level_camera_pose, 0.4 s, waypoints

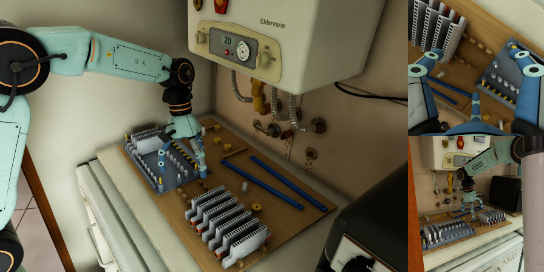R -36 475 613, 13 97 -21, -54 24 81, 128, tips 0 -72 147, 63 37 147, -62 36 147. Base. Camera 580, 1 53 85, 100 -1 0
R491619403513597479446524581128t500500500i500500500m500500500 B500500500

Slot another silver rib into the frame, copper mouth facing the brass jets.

R509619379513597480446524581128
